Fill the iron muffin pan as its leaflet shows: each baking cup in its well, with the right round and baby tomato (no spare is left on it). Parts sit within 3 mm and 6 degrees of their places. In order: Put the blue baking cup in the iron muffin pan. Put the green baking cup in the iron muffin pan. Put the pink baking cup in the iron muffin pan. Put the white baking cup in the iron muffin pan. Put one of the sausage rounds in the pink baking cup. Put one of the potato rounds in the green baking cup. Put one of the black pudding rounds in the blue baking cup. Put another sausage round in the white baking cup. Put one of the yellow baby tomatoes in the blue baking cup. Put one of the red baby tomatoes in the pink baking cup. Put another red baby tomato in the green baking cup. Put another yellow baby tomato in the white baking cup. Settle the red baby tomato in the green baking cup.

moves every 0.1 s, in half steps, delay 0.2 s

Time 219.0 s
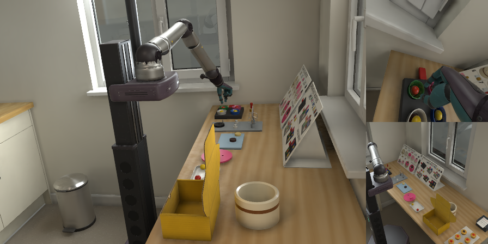C518 R554652801500600501569500573010t515529625i515564626m506544574r490540566l478539560e500531738

R493536525
R493550525
R495548516
R496534505
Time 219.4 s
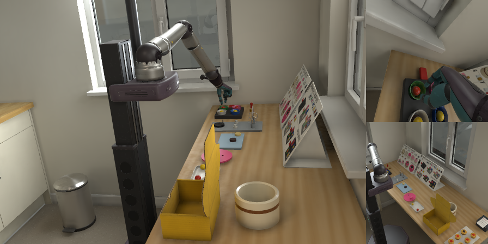C518 R553655804500600500569500573010t515529625i515564626m506544574r490540566l478539560e499536739

R497518500500500500500
hold
hold
R497502498
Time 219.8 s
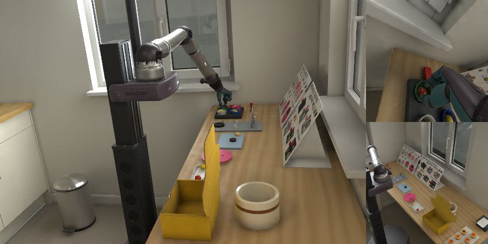C518 R553660805500600500568500573010t515529625i515564626m506544574r490540566l478539560e499540740

hold
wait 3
Ri500494500
hold
Rt500501500i500497499
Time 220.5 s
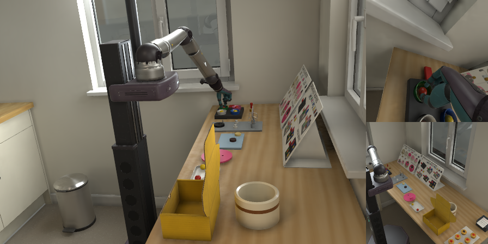C518 R553661805500600500568500573008t515530624i515563626m506544574r490540566l478539560e499540740

Rt500503499i500498498m500500499r500500499l501500499
Ri500499499m500500497r500500498l501501498
hold
R500498497r500501498l500501498
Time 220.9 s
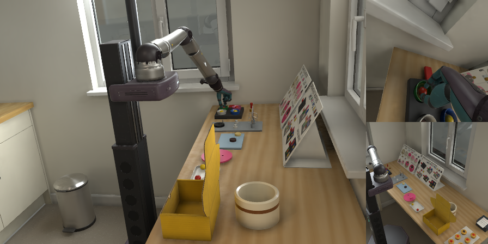C518 R553661805500600500568500573006t515531624i516560625m506544572r490540564l479539558e499540740

Rm500500498
Ri500498499
hold
hold
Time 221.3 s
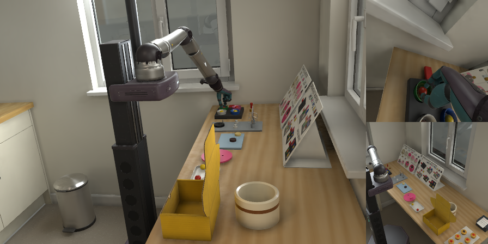C518 R553661805500600500568500573006t515531624i516560625m507544571r490541563l479540557e499540740

hold
Rt500501500i500499500
Ri500499500
R500492497t500499500i500501500
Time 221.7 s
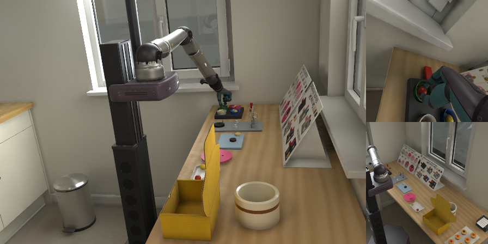C518 R553661805500600500568500573006t515531624i516560625m507544570r490541563l479540557e499540740

R501472496
R502452491
R504446482i499502500m500500501r500500501l500500501
R504454475i499503500m500500502r500500502
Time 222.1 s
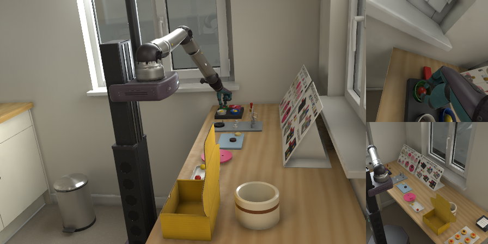C518 R553658805500600500569500573007t515530624i516561625m507544570r490541563l479540557e499538740

R502470478l500500502
R501484486m500500502r500500502
hold
Rm500500502r500499501l500499501
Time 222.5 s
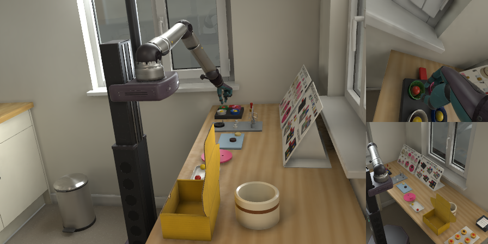C518 R554652802500600500569500573009t515530624i515563625m507544572r490541565l478540559e500531738

hold
hold
R494518513l501500500
R491536524
R490550525
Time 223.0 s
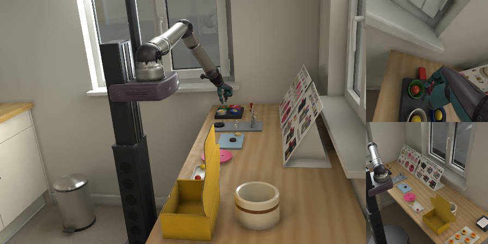C518 R554652802500600500569500573009t515530624i515564625m507544574r490540566l478539560e500532738

R493548515
R496534505
R497518500
hold
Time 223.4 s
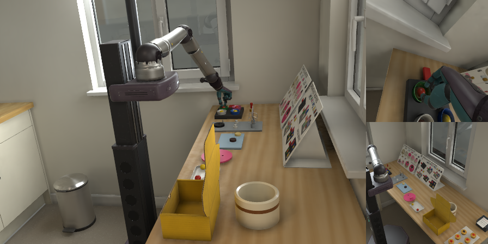C518 R553660805500600500569500573009t515530624i515564625m507544574r490540566l479539560e499540740

hold
Rt501499501
hold
Ri500497501
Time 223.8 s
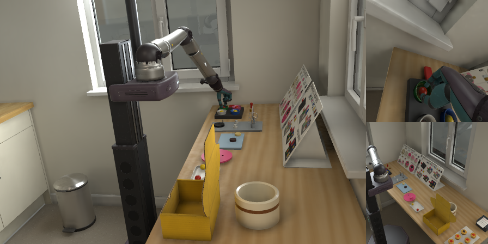C518 R553661805500600500568500573009t515530624i515564625m507544574r490540566l479539560e499541740

Rt500499500
Ri501495500
Rt500505499i501497499m500499499r500500499
Rm500499498r500501498l500500498
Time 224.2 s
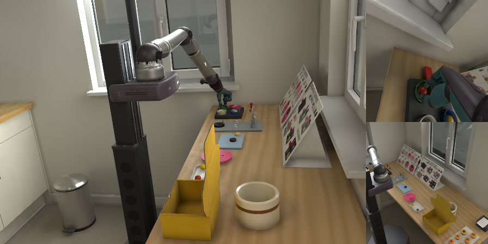C518 R553661805500600500568500573009t515529625i515561626m507544574r490540566l479539560e499541740

Rt500506499i500498499m500500497
R500498497r500500498l500500498
Rt500504499i500497499m500500498
hold
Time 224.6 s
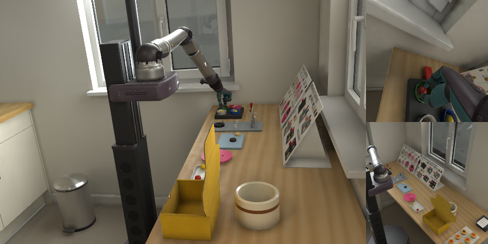C518 R553661805500600500568500573007t515531624i516561625m507544572r490541564l479539558e499541740

hold
Rt500502500i500498500
Rt500501500i500499500
Rt500499500i500501500
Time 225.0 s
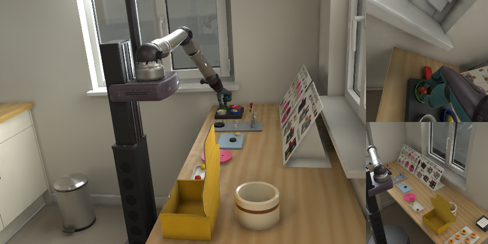C518 R553661805500600500568500573006t515531624i515561625m507544571r490540563l479539557e499540740

Rt500498500i500502500
hold
hold
R498494499
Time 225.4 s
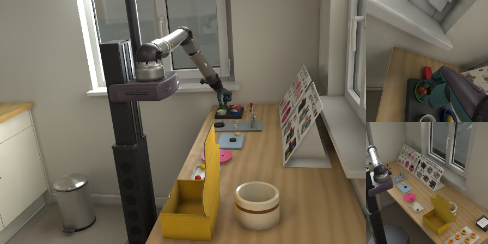C518 R553661805500600500568500573009t515529625i515563626m507544571r490540563l479539557e499541740

R500474497
R501454493
R502446484m500500502r500500501l500500501
R503452474t500501500i499501500r500500502l500500502
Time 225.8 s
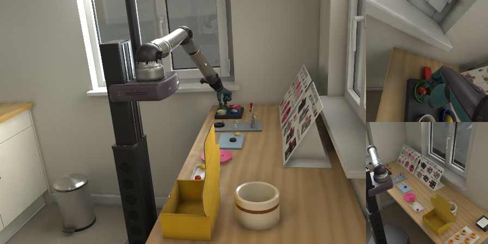C518 R553658805500600500569500573010t515529625i515563626m507544571r490540563l479539557e499538740

R503468477m499500502
R502482484i500501500m499500502r500500502
hold
Rm500500501
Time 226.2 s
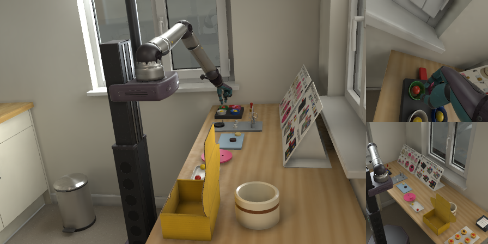C518 R554652802500600500569500573009t515530625i515564626m506543573r490540565l478539559e500531738

hold
hold
R493516512
R489534524
R489548524
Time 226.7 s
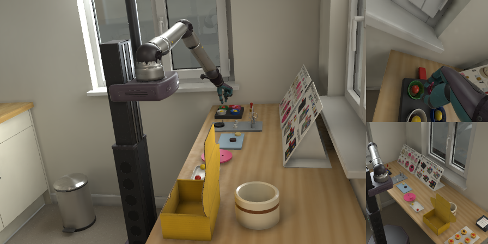C518 R554652802500600500569500573009t515530625i515564626m506543574r490540566l478539559e500532738

R493548515
R495534506
hold
R497506500
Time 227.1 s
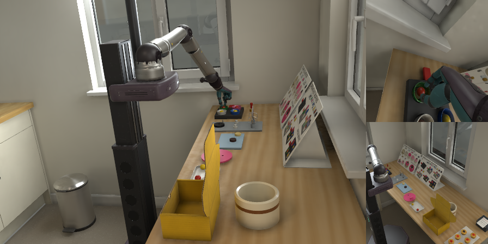C518 R553660805500600500569500573009t515530625i515564626m506543574r490540566l478539559e499539740

R498502499
hold
Rt500499500
Rt500506500i500495500
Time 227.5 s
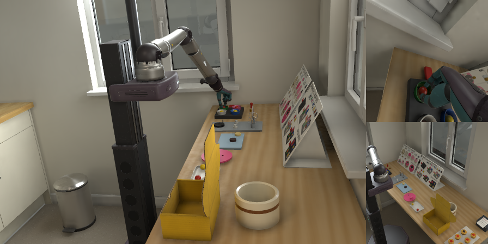C518 R553661805500600500568500573009t515530625i515564626m506543574r490540566l478539559e499541740

hold
Rt500501500
Rt501503498i501496498m500500499r500500499
Rm500500498r500500498l501500499
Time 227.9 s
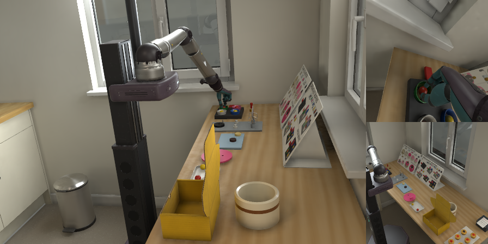C518 R553661805500600500568500573006t515532625i515562626m506543574r490540566l478539559e499541740

R500498497i500498499m500500497r500500497l501500498
R501498496
R502498494
hold
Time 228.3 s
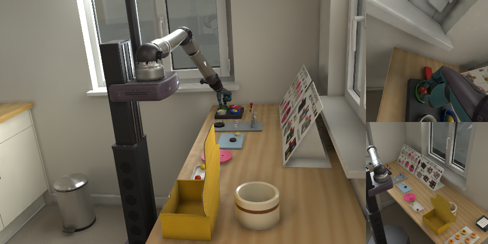C518 R553661805500600500568500573005t515532624i515561625m506544571r490540563l479539557e499540740

hold
hold
Rt500502500r500501499
Rt500501500i500499500r500500499
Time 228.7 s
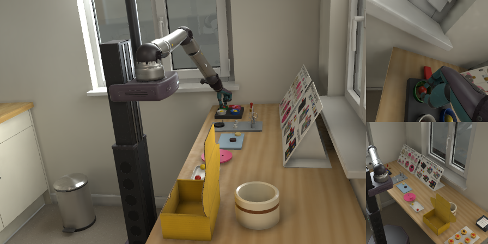C518 R553661805500600500568500573005t515532624i515561625m506544571r490540563l479539557e499540740

R498496499t500499500i500501500r500499500
R498476496t500499500i500502500r500500501
R499456494t500499500
R501446486i499502500m500500501
